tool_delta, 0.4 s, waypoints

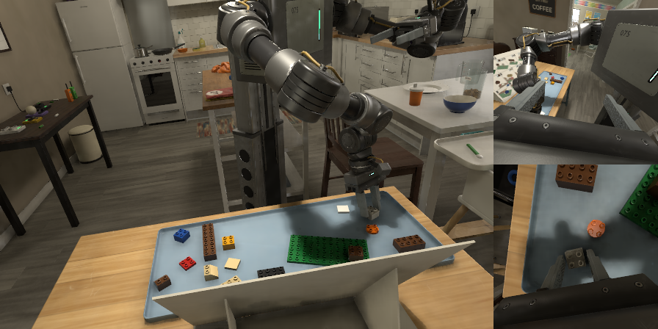R 295 541 713, 15 96 -25, -85 0 -53, 42. L 401 130 973, -94 22 -26, -25 6 97, 110. Camera 568, -5 46 89, 99 10 0

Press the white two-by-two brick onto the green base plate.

R499500502500500500480 L500501499
